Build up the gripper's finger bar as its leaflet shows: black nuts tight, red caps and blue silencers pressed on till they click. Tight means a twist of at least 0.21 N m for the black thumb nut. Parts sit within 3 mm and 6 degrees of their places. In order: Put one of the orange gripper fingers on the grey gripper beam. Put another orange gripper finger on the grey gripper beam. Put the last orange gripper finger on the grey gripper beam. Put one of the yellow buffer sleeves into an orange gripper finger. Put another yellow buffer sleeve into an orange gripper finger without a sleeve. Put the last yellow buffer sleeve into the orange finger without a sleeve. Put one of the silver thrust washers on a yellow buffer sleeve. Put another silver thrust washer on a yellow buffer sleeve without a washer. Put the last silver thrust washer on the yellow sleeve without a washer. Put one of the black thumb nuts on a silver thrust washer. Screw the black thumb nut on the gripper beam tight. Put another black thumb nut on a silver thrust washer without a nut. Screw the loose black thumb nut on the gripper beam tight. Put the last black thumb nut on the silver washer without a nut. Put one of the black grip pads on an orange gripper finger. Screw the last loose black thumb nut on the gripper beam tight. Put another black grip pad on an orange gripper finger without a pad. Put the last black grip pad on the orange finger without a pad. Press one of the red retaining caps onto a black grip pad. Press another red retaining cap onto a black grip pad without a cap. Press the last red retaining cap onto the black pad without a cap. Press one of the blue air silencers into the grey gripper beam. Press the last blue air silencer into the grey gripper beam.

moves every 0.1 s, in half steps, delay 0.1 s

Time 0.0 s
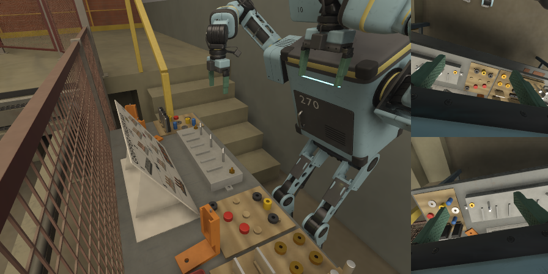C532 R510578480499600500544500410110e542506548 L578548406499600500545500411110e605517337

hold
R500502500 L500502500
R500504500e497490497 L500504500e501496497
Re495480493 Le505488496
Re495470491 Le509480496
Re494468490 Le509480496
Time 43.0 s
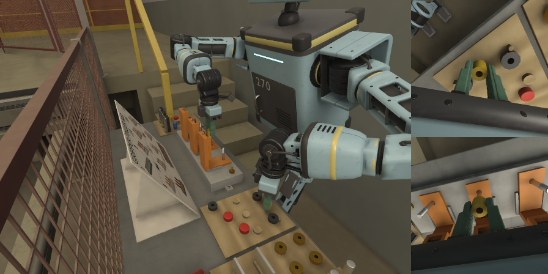C532 R499611440500600500539500408023e471539510 L540631367500600500455500411024e604557326

hold
R500516500
R500534500
R500544500
R500540500
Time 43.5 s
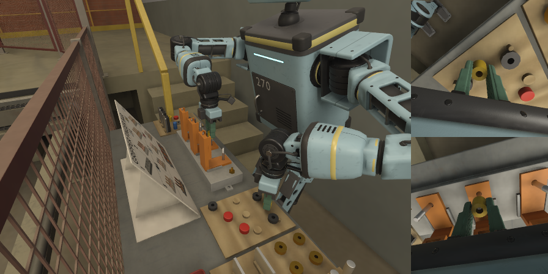C532 R499615440500600500539500408023e471542509 L541631367500600500455500411024e604557326

R500536500
R500526500
R502514499
R500504500
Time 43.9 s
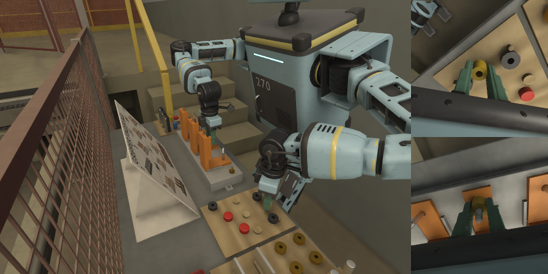C532 R499622440500600500539500408023e471546509 L540631367500600500455500411024e604557326

hold
hold
R500500500500500500514
hold
hold
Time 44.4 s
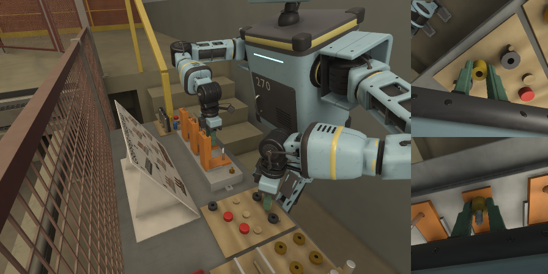C532 R499622440500600500539500408037e471546509 L540631367500600500455500411024e604557326

hold
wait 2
R500470500e501476502 L500484500
R501436502e500456506 L499468503
R498408505e501444515 L492458512500494500500
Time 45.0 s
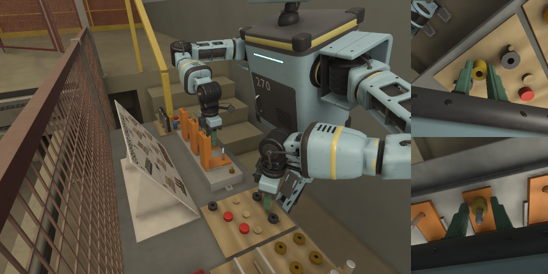C532 R499618440500600500539500408037e471541509 L540629367500600500455500411024e604556326

R495402515e501444525 L485456527500486500500
R484404532 L468456551500474500500
R476420554 L455462573500464500500
R465450576 L447462585500458500500
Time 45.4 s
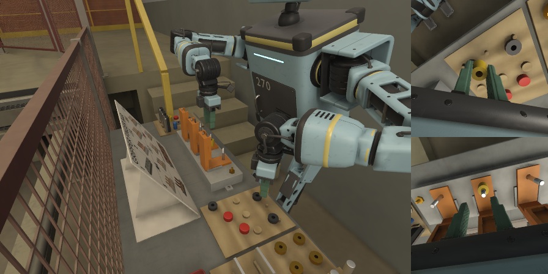C532 R497597445500600500539500408037e471530519 L536620375500600500468500405024e593556327

R458476591 L445460585500456500500e387502524
R455496601 L446462587500456500500e386498533
R455508601 L446462587500456500500e389496540
R454514599 L448460587500456500500
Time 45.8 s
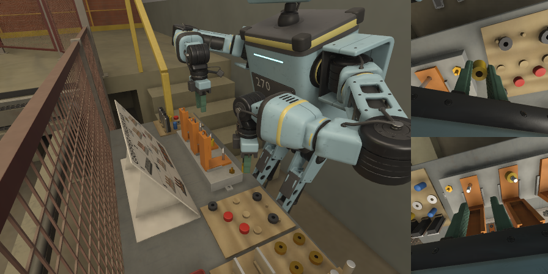C532 R488593465500600499539499408037e473531544 L524611394500600500500500400024e568556333

R455516601e533516607 L447462585500456500500
R455514601e541514600 L452466576500458500500
R459512593e544518592 L460474564501466502500
R467512575e538516571 L474496544501478502500
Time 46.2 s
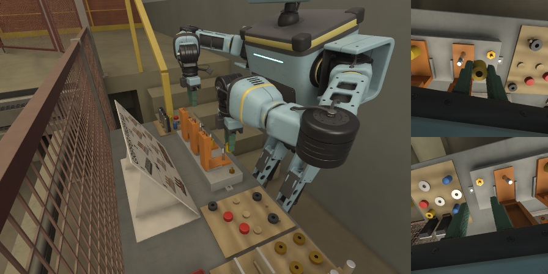C532 R478596487500600500539499408037e481535566 L513603411500600500532500405024e549554345

R477508552 L485514523500488500500
R488504526 L494516507500494500500
hold
hold
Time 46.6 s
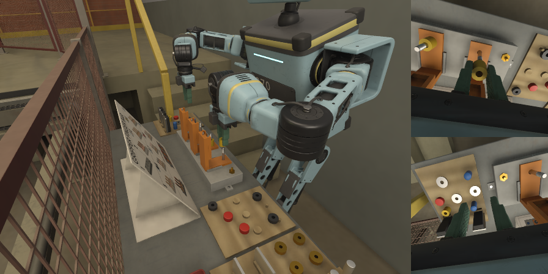C532 R474598497500600500539499408037e485537573 L510605416500600500540500408024e546556347

hold
hold
L502504499
L503508501
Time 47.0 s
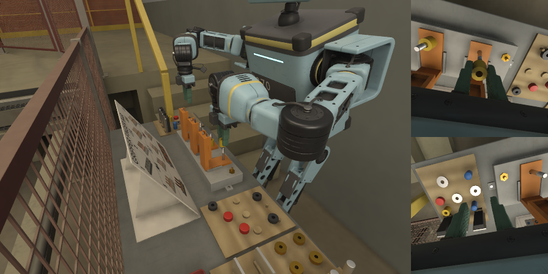C532 R474598497500600500539500408037e485537573 L511605416500600500539500408024e546556347

L504510500
L504510500
L502510499
L500512500
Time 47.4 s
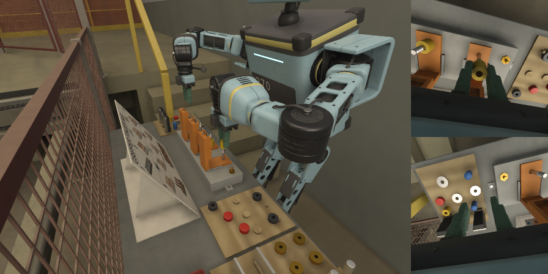C532 R474598497500600500539500408037e485537573 L511607416500600500539500408024e547557347

L498512501
L500508500
hold
hold
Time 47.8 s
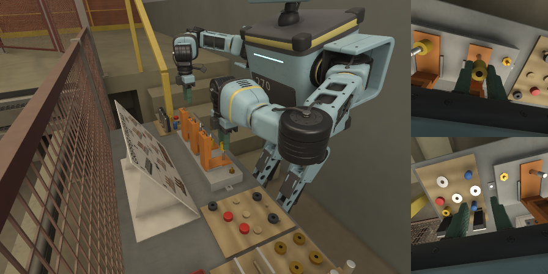C532 R474598497500600500539500408037e485537573 L511609416500600500539500408024e547558347

L500502500
L500516500
L500532500
L500542500
L500542500
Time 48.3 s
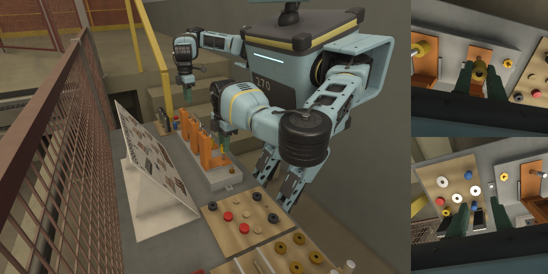C532 R474598497500600500539500408037e485537573 L511614416500600500539500408024e548561347

L501536502
L500528500
L500514500
L500504500
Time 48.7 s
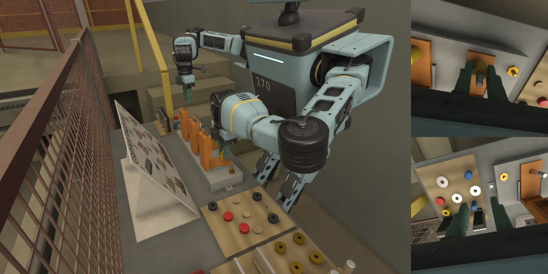C532 R474598497500600500539500408037e485537573 L511621416500600500539500408024e548565348

hold
hold
L500502500500500500514
hold
hold
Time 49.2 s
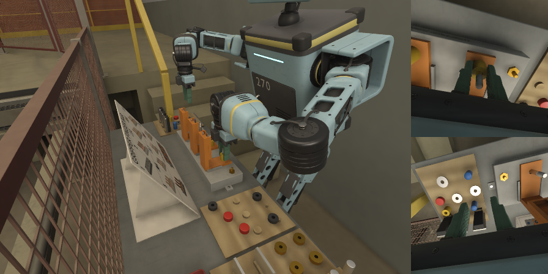C532 R474598497500600500539500408037e485537573 L511621416500600500539500408036e548565348

hold
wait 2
L500468500
L500434500e494460496
L500410496e495446493
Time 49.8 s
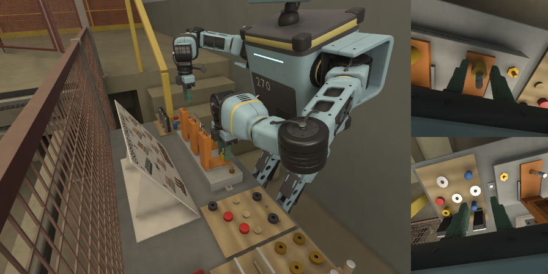C532 R474598497500600500539500408037e485537573 L511616416500600500539500408038e548561347

L504402488e502446489
L510410470e517452478
L517422450e536458465
L527450430e560474451
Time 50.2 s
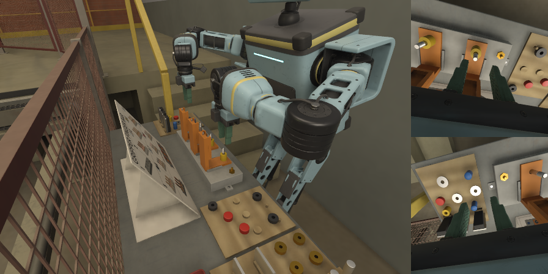C532 R474598497500600500539500408037e485537573 L513597411499600500539500408038e551550343

R500500500 L534476414e580488446
L538496404e595498446
L537512402e602504452
L537518402e603506461
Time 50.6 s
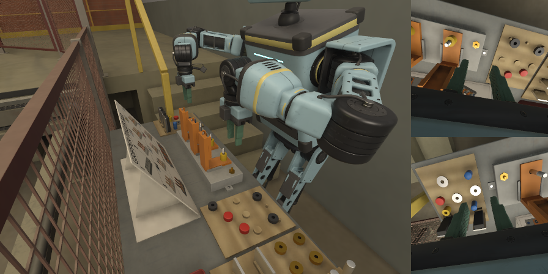C532 R474598497500600500539500408037e485537573 L520592392499600500539500408038e571549331

L536518409e597504469
L528514429
L520508452
L510506475
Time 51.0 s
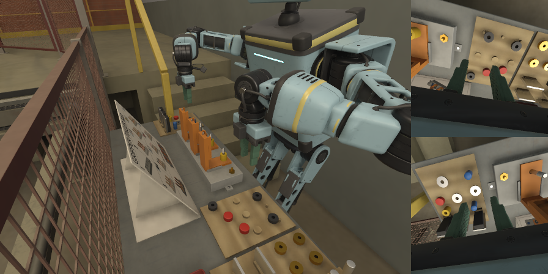C532 R474598497500600500539500408037e485537573 L527596375499600500539500408038e588550327

L501502491
hold
hold
hold
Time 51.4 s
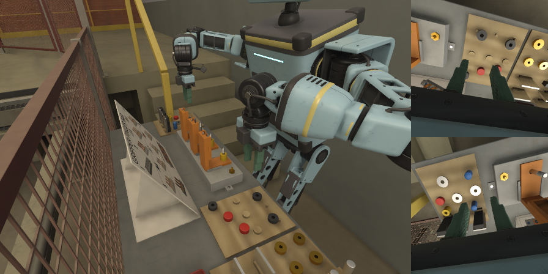C532 R474598497500600500539500408037e485537573 L528596373500600500539500408038e589550326

B496505501
B491513501
B488518502
B488517502
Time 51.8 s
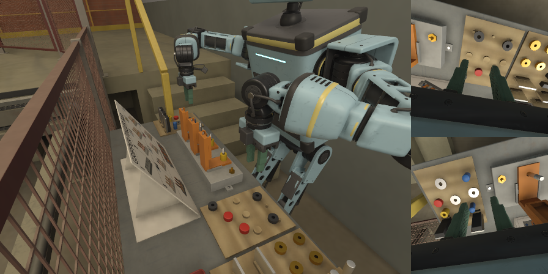C532 R478598494500600500539500408037e489537569 L532596370500600499540500408038e594550324

B493510501
hold
hold
hold
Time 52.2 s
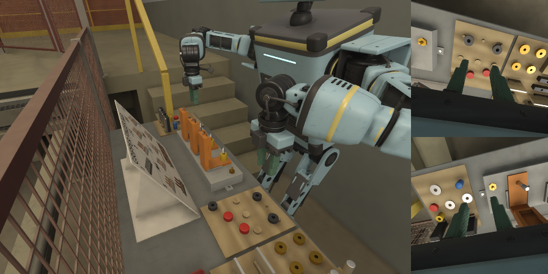C532 R481598492500600500539500408037e492537568 L535596368500600500540500408038e597550322

hold
hold
hold
hold
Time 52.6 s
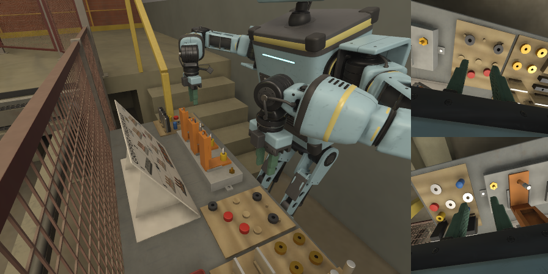C532 R481597492500600500539500408037e492537568 L535596368499600500540500408038e597550322

hold
hold
R485510512 L514500480
R467522526 L523500459
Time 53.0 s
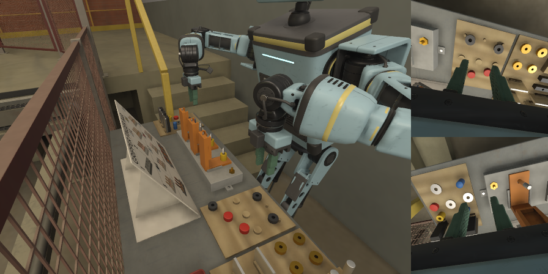C532 R480598493500600500539500408037e492537568 L536596366500600500540500408038e599550322

R450534538 L524500457
R438540545 L521500464502502499500
R430544553 L513500478
R428544553 L503500490499500498500
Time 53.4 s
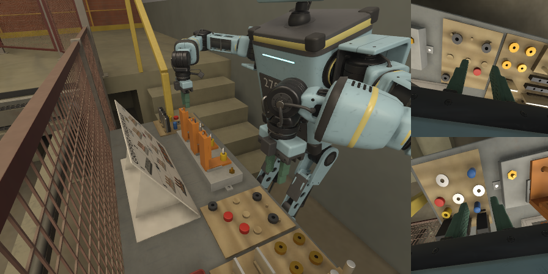C532 R467607502501600500539500408037e495542573 L541596359500600501539501408038e608549321

R428546553
R428546553e505508507
R430544553
R436540546499500503500
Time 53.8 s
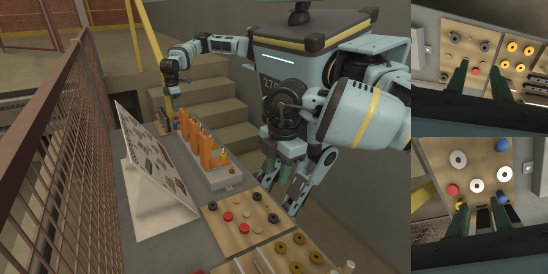C532 R452617514501600500539500408037e496544574 L540596359500600500539500408038e607549321

R450532536
R467522526
R483510513
hold
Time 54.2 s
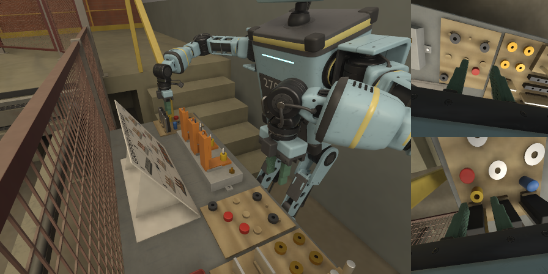C532 R444622520500600500539500408037e496546574 L540596359500600500539500408038e607549321

hold
hold
R503524503
R506548504
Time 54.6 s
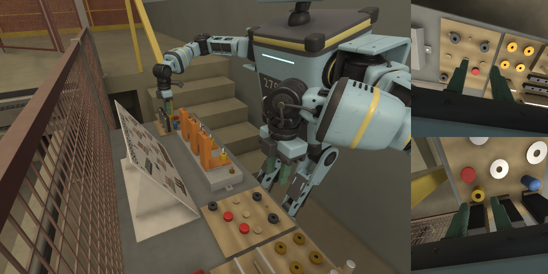C532 R444623520500600500539500408037e496547574 L540596359500600500539500408038e607549321

R506554504
R503542501
R500524500
R500510500
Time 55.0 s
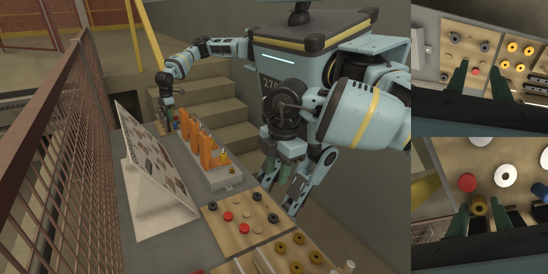C532 R445633521500600500539500408037e495550573 L540596359500600500539500408038e607549321

hold
R500500500500500500463
hold
hold
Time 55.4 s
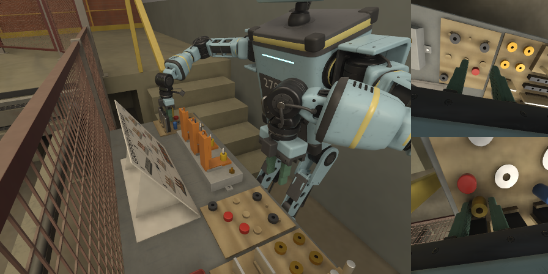C532 R445633521500600500539500408023e495550573 L540596359500600500539500408038e607549321

hold
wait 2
R500484500
R501468497e504484505
R511458489e504480505
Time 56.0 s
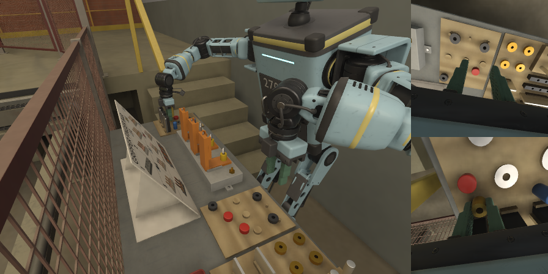C532 R445630521500600500539500408022e495548573 L540596359500600500539500408038e607549321

R521458477
R538462453
R551466433
R561468425
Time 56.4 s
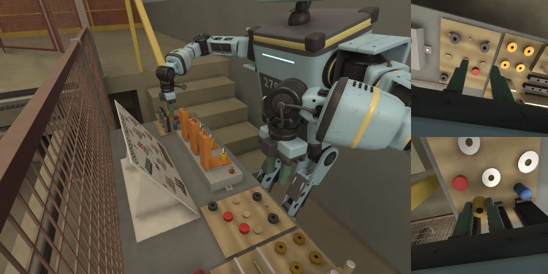C532 R451622513499600500539500408022e495546573 L540596359500600500539500408038e607549321

R565468419e478486472
R565466417e473482463
R565468419e471484458
R566468421e471486451
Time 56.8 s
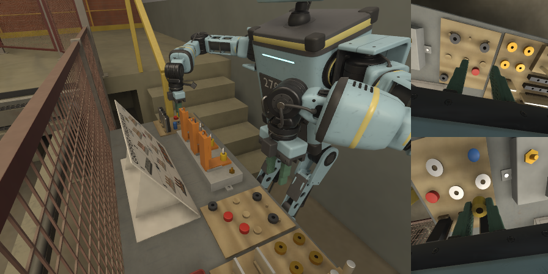C532 R465615496499600500539500408022e489543565 L540596359500600500539500408038e607549321

R564468420e470484443
R565468419e469482435
R564470422
R558472428
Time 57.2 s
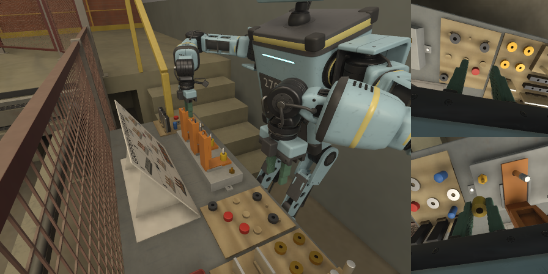C532 R479608478499600500539500408022e483539552 L540596359500600500539500408038e607549321

R549478438
R532498460
R517516478
R505514492 L501500502
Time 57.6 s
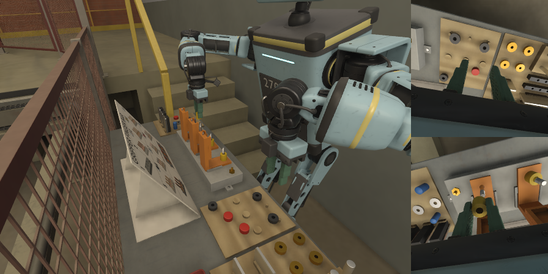C532 R488605467500600500539500408022e480538542 L540596358500600500539500408038e607549321

R501506497
hold
hold
hold
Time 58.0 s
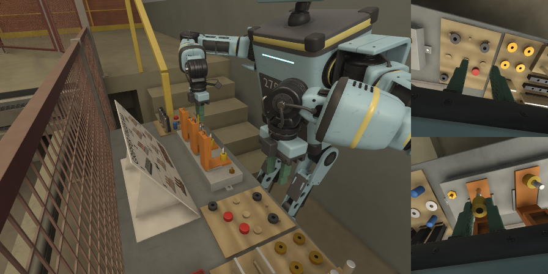C532 R489607466500600499539500408022e479539541 L540596359500600500539500408038e607549321

R499504503
R500508504
R501510504
R501512502
R500512500
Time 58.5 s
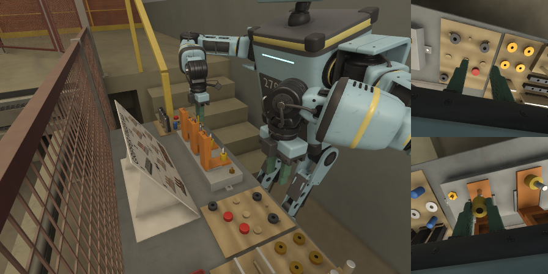C532 R489608467500600499539500408022e479540542 L540596359500600500539500408038e608549321

R500512500
R500510500
hold
R500500500502500499500
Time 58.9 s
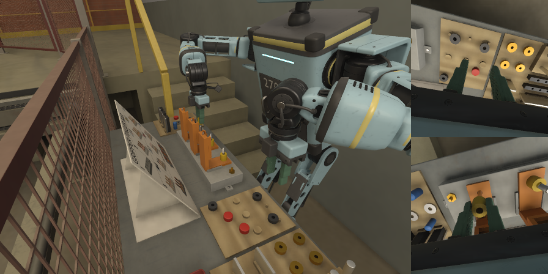C532 R489611467500600499539500408022e479541542 L540596359500600500539500408038e608549321

R500500500
hold
R500506500
R500522500e499504496
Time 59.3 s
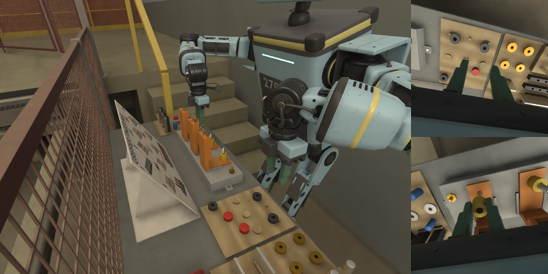C532 R489611467500600500539500408022e479541541 L540596359500600500539500408038e608549321

R500536500
R500542500
R500540500
R500534500
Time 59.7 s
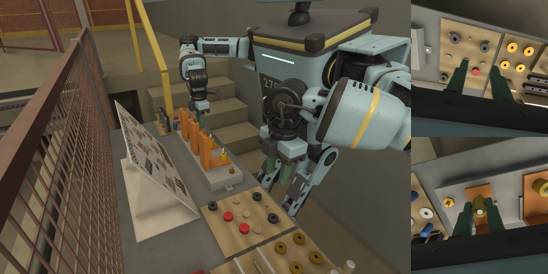C532 R489618466500600500539500408022e479545540 L540596359500600500539500408038e607549321

R500522500
R500510500
hold
hold
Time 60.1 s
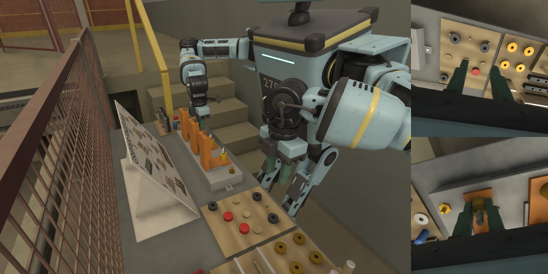C532 R489622467500600500539500408022e479547540 L540596359500600500539500408038e607549321

R500500500500500500515
hold
hold
hold
